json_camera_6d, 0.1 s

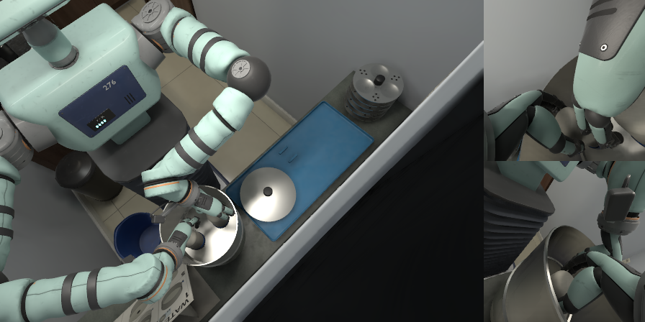R -143 201 714, 7 36 93, 39 -87 31, 54, tips 13 6 105, 18 72 106, 4 73 105. L -72 143 730, 8 36 93, -96 -23 17, 53, tips 12 -6 105, 18 -72 105, 3 -72 105. Base. Camera 989, -7 -36 -93
{"right": {"position": [-0.143, 0.201, 0.714], "rotation": [-0.920, -0.335, 0.204, 0.385, -0.870, 0.308], "gripper": 0.054, "thumb": [0.013, 0.006, 0.105], "index": [0.018, 0.072, 0.106], "middle": [0.004, 0.073, 0.105]}, "left": {"position": [-0.072, 0.143, 0.730], "rotation": [-0.270, 0.904, -0.331, -0.960, -0.225, 0.168], "gripper": 0.053, "thumb": [0.012, -0.006, 0.105], "index": [0.018, -0.072, 0.105], "middle": [0.003, -0.072, 0.105]}, "base": [0.000, 0.000, 0.000]}

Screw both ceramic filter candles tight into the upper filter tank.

{"right": {"position": [-0.143, 0.202, 0.714], "rotation": [-0.919, -0.337, 0.204, 0.387, -0.869, 0.308], "gripper": 0.054, "thumb": [0.013, 0.006, 0.105], "index": [0.018, 0.072, 0.106], "middle": [0.004, 0.073, 0.105]}, "left": {"position": [-0.072, 0.144, 0.730], "rotation": [-0.270, 0.905, -0.329, -0.960, -0.226, 0.167], "gripper": 0.054, "thumb": [0.012, -0.006, 0.105], "index": [0.018, -0.072, 0.105], "middle": [0.003, -0.072, 0.105]}, "base": [0.000, 0.000, 0.000]}
